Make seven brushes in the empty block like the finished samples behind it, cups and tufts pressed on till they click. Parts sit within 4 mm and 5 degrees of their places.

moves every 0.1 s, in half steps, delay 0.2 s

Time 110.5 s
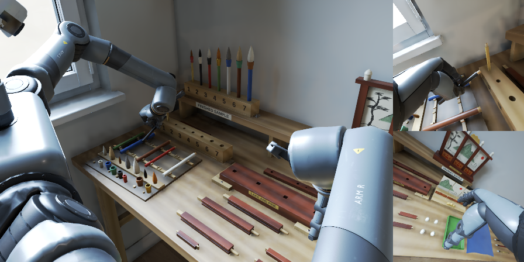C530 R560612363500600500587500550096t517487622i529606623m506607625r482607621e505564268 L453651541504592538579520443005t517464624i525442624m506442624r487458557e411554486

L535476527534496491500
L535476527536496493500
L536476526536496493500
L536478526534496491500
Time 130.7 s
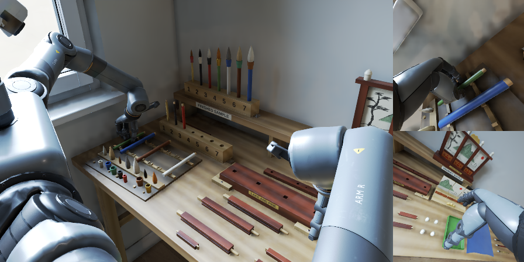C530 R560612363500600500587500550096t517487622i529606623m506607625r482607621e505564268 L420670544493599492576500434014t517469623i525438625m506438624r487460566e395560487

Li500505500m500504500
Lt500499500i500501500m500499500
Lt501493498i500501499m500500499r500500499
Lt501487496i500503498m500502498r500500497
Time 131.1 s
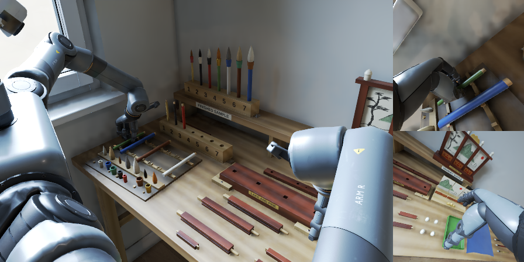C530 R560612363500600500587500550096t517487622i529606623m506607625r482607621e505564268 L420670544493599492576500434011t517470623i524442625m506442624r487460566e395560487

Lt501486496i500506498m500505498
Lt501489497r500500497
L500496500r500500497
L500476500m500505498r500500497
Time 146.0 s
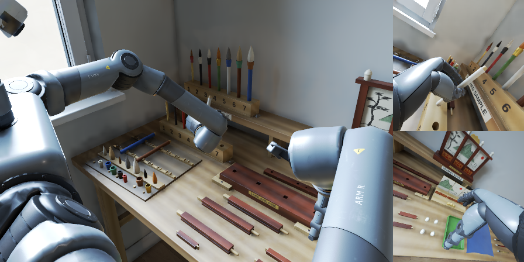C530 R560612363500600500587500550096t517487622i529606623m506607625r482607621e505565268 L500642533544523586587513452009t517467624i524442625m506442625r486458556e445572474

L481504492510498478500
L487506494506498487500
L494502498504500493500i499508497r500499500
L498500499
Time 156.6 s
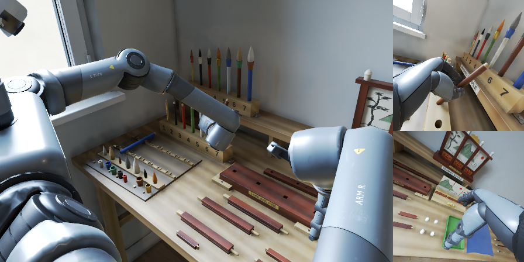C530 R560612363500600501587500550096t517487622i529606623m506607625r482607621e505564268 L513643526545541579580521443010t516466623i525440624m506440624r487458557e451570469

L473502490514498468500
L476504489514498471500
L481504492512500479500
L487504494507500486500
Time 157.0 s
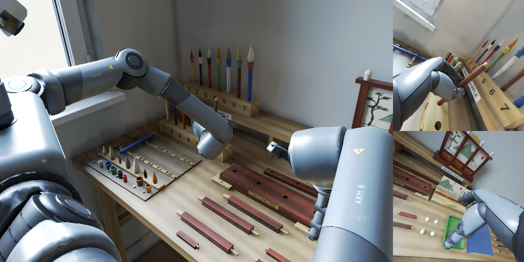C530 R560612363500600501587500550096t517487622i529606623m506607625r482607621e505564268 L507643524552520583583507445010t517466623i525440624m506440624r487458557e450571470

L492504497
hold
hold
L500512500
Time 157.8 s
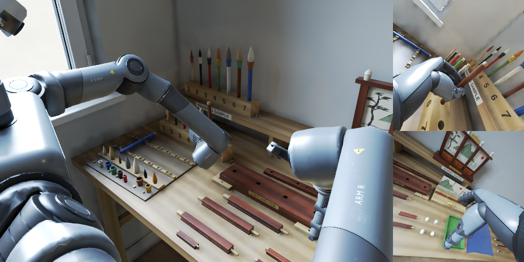C530 R560612363500600501587500550096t517487622i529606623m506607625r482607621e505564268 L505647522554511583584502445010t517466623i525440624m506440624r487458557e450576469

L496532502t500490497i500504499m500505498
L498520503500500500500t500496499i500501499m500501499
L498510503t501500500i500499500m500499500
Lt500501500i500498500m500498500
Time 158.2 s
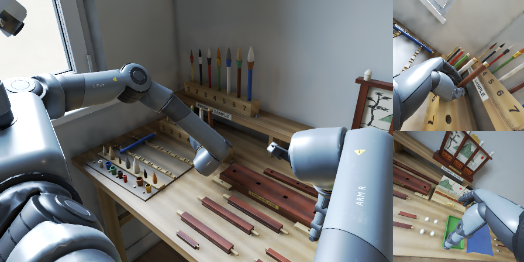C530 R560612363500600501587500550096t517487622i529606623m506607625r482607621e505564268 L506653522554511583584502445010t517467624i525441624m506441624r487458557e451581467

Li500497500m500497500
Lt500501499i500497500m500497500
Lt500501499m500497500
hold
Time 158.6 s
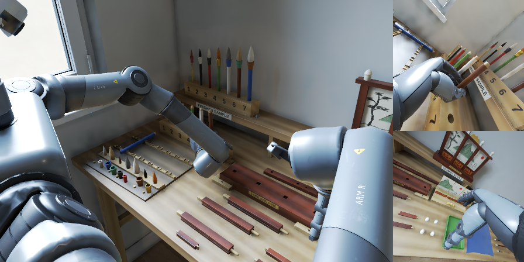C530 R560612363500600501587500550096t517487622i529606623m506607625r482607621e505564268 L505653522554511583584502445015t517470624i525438624m506438624r487458557e451581467

hold
L489494483492500504500
L477488466483500511500t500502500i500498500m500498500r500501502
L462486463477500516500r500501505
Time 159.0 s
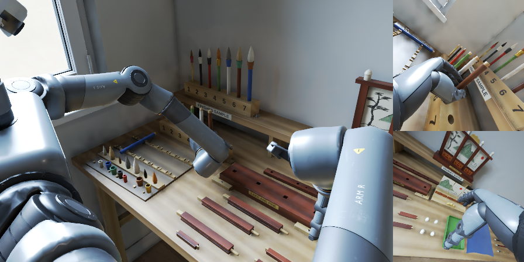C530 R560612363500600500587500550096t517487622i529606623m506607625r482607621e505564268 L505653522554512583584502445019t517472623i525437624m506436624r487458557e451580468

L450490474473502518500i500497501m500498501r500501505
L441496495470502521500r500501506
L439502513469502522500r500501505
L438502521469504522500
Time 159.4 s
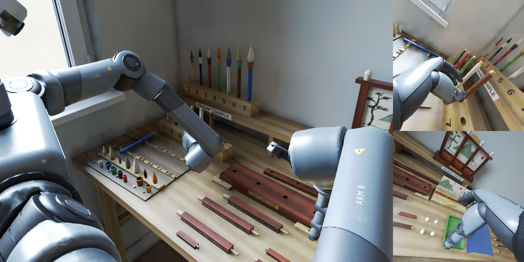C530 R560612363500600501587500550096t517487622i529606623m506607625r482607621e505564268 L496652516552533579583503444023t517473623i525434624m506434624r487459561e443568475

L437504523470504521500r500500502
L437504523471504522500
L438502521471504522500r500500501
L438502521470504521500
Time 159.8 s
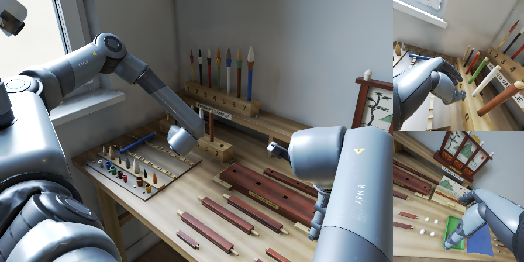C530 R560612363500600501587500550096t517487622i529606623m506607625r482607621e505564268 L482654520545558567582503442023t517473623i525434625m506434625r487460566e429558482

L439504524470502521500
L437506526471502522500e426492514
L439504527471504522500
L439504527471504522500
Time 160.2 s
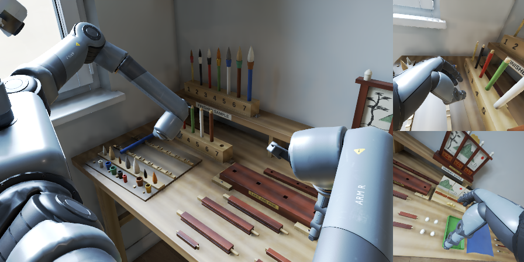C530 R560612363500600501587500550096t517487622i529606623m506607625r482607621e505564268 L468655524535579551580503440023t517473623i525434625m506434625r487460567e413554485

L440504525470504521500
L439506527469504522500e447502501
L439506527470504524500e454508501
L437508526471504522500
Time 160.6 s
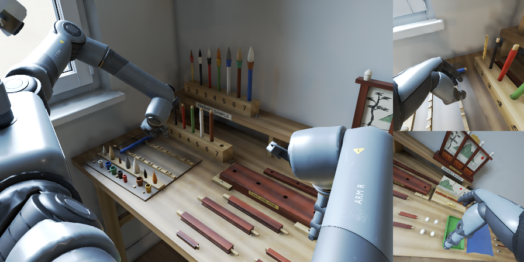C530 R560612363500600501587500550096t517487622i529606623m506607625r482607621e505564268 L453657529521593531578502438023t517473623i525434625m506434625r487460567e401553486

L437508526471504522500
L439508527471504522500
L443508525472504520500
R500500500 L454506520477504516500
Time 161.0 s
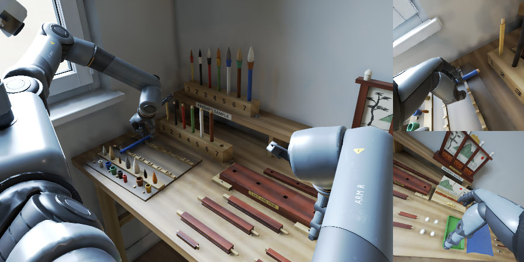C530 R560612363500600501587500550096t517487622i529606623m506607625r482607621e505564268 L439659534505600508577501436023t517473623i525434625m506434625r487460567e395554486

L467504514484502513500
L483502508
L496500502496500502500
L500500500
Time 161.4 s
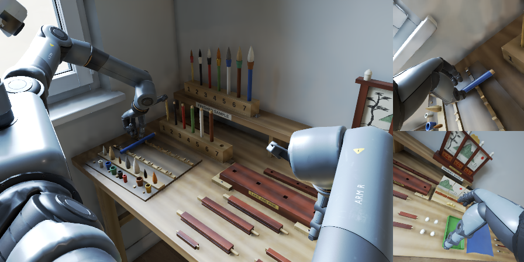C530 R560612363500600500587500550096t517487622i529606623m506607625r482607621e505564268 L429660537494600493576500435023t517473623i525434625m506434625r487460567e394556486

hold
hold
hold
L500504500
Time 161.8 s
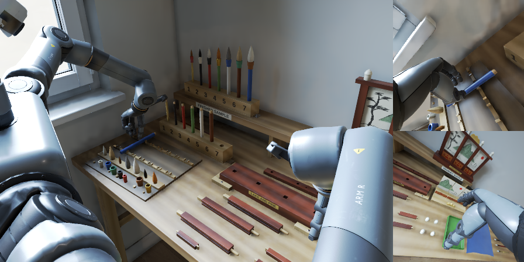C530 R560612363500600500587500550096t517487622i529606623m506607625r482607621e505564268 L429660537493599492576500435023t517473623i525434625m506434625r487460567e394556486

L501522498
L501538496
L499542497502500501500
L500536500t500498500i500503500m500503500
L500520500t500496500i500505500m500506500
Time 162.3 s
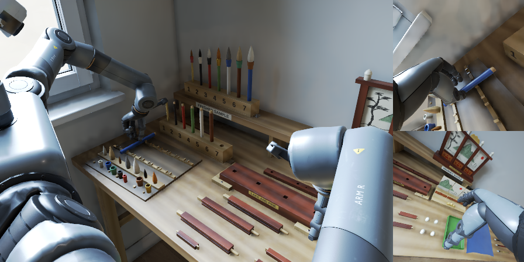C530 R560612363500600501587500550096t517487622i529606623m506607625r482607621e505564268 L429666536493599492576500435023t517473623i525434625m506434625r487460567e398559487

L501508498i499505500
Lt500496501i499506500m500506500
Li499506500m500506500
Lt500501500i499506500m500501500
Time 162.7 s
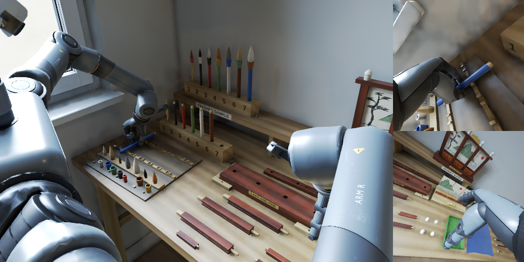C530 R560612363500600501587500550096t517487622i529606623m506607625r482607621e505564268 L429670536493599492576500435015t517470623i525438625m506439625r487460567e399560487

Lt500496498i500502499m500502498
Lt500490497i500503498m500504497r500500498
Lt501485496i500505497m500507497r500500497
Lt501485496i500506498
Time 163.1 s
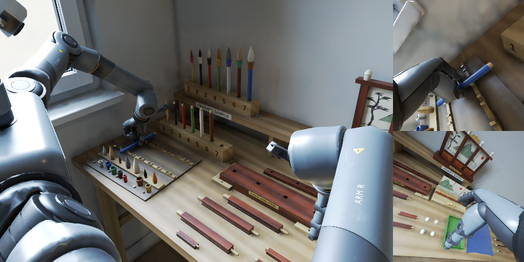C530 R560612363500600500587500550096t517487622i529606623m506607625r482607621e505564268 L429670536493599492576500435013t517470624i525441625m506441625r487460567e399560487

Lr500500497
L500496500t501487496i499507498r500500497
L503472499501500498500r500500497
L509448497504500498500t502487496r500500497
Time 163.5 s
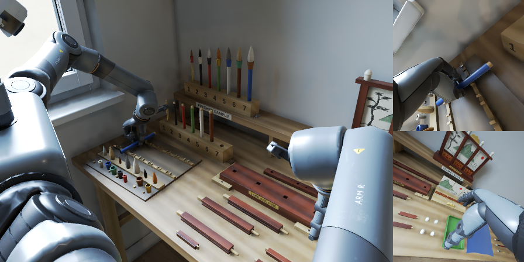C530 R560612363500600500587500550096t517487622i529606623m506607625r482607621e505564268 L429670536493599492576500435011t517468623i525441625m506441625r487460563e399560487

L536442478512502493500
L567446460520504487500r500499497
L586454449528504483500e515474495
L590462447531502482500
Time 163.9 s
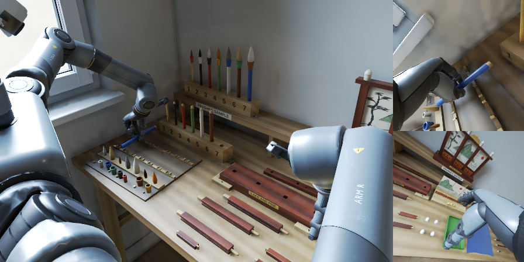C530 R560612363500600500587500550096t517487622i529606623m506607625r482607621e505564268 L435660534497600499575501434011t517468623i525441625m506441625r487460559e395554486

L591466445531502482500r500499499
L588468446530502484500
L588468446531504482500
L590468447531504482500
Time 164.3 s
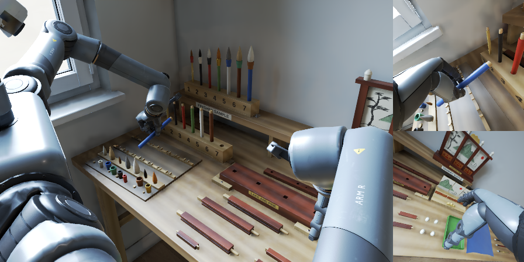C530 R560612363500600500587500550096t517487622i529606623m506607625r482607621e505564268 L456651523511597522574507433011t517468623i525441625m506441625r487458557e403551486

L590468447531502482500
L590470447531502482500e586496482
L589470448531504482500e590498476
L591470449531504482500e588508472
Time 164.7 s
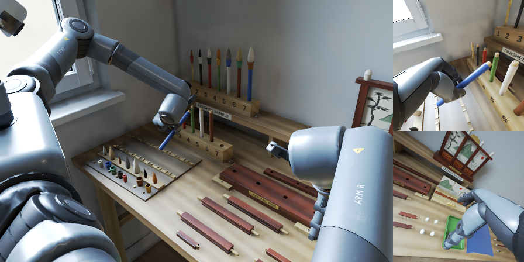C530 R560612363500600500587500550096t517487622i529606623m506607625r482607621e505564268 L476644513525586544573513433011t517468623i525441625m506441625r487458557e419551483

L593470456531502482500
L597476465531502482500
L599484488528504483500
L601494514524504485500
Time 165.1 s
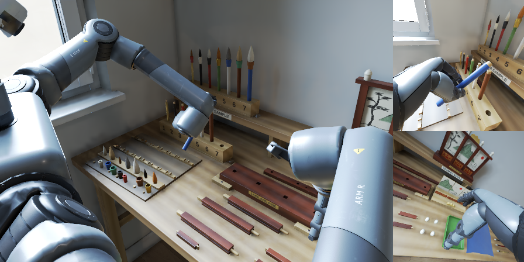C530 R560612363500600500587500550096t517487622i529606623m506607625r482607621e505564268 L497637504537569562573519435011t517468623i525441625m506441625r487458557e438553476

L590506545518502490500
L574516565512502493500
L552518567505502496500
L530514553
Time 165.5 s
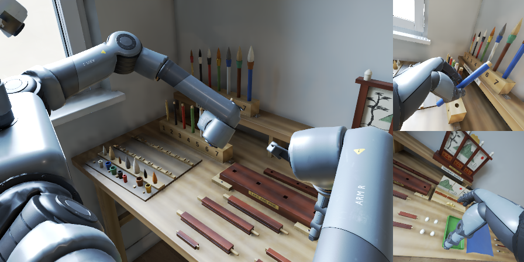C530 R560612363500600501587500550096t517487622i529606623m506607625r482607621e505564268 L518636509544555571574523437011t517468623i525441625m506441625r487458557e451563468

L511508531
L501502513
hold
hold
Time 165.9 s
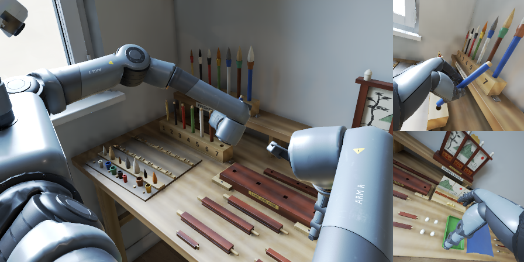C530 R560612363500600500587500550096t517487622i529606623m506607625r482607621e505564268 L524639518545553572574523436011t517468623i525441625m506441625r487458557e453567467

hold
hold
hold
L497514501504502501500
L496528499507504500500
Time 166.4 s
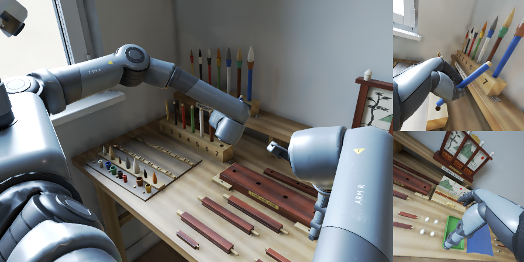C530 R560612363500600500587500550096t517487622i529606623m506607625r482607621e505564268 L524638518545553571574523436011t517468623i525441625m506441625r487458557e453567467

L496530499506502499500
L497522501504500498500
L496512499504500493500
L493504496507500486500
